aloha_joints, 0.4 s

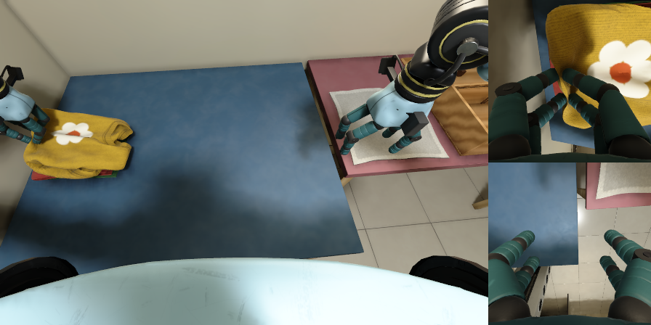R joints 89 73 -77 132 -82 99 -33, 357 -245 951, 0 0 -100, 4 -100 0, 81, tips 19 -48 131, 19 48 131, -19 48 131, -19 -48 131. L joints 100 83 -105 95 -99 88 -72, 432 510 875, -2 18 -98, 8 -98 -19, 0, tips 19 -2 129, 19 -18 129, -19 -11 131, -19 5 131. Torso joints 628. Base. Head 0 62. Camera 117 1 1309, 47 0 -88, 0 -100 0
[1.742, 1.445, -1.827, 1.659, -1.736, 1.538, -1.262, 0.00, 0.019, -0.002, 0.129, 0.019, -0.018, 0.129, -0.019, -0.011, 0.131, -0.019, 0.005, 0.131, 1.555, 1.270, -1.347, 2.297, -1.436, 1.726, -0.568, 0.72, 0.019, -0.048, 0.131, 0.019, 0.048, 0.131, -0.019, 0.048, 0.131, -0.019, -0.048, 0.131, 0.628, 0.000, 0.000, 0.000, -0.002, 1.077]

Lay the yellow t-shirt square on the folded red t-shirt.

[1.696, 1.437, -1.862, 1.602, -1.782, 1.461, -1.290, 0.00, 0.019, -0.029, 0.108, 0.019, 0.024, 0.100, -0.019, 0.034, 0.093, -0.019, -0.038, 0.091, 1.538, 1.270, -1.336, 2.299, -1.443, 1.725, -0.568, 0.73, 0.019, -0.049, 0.131, 0.019, 0.049, 0.131, -0.019, 0.049, 0.131, -0.019, -0.049, 0.131, 0.630, 0.000, 0.000, 0.000, -0.002, 1.077]
